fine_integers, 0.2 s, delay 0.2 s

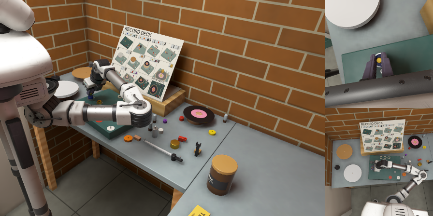R 544 236 91, -6 53 -85, 99 11 -1, 12. Base. Camera 35 -829 719, 60 60 -52, 74 -67 8
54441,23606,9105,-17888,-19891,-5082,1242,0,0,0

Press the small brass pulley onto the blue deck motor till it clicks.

54464,23623,7813,-17911,-19859,-5117,0,-11,-6,1
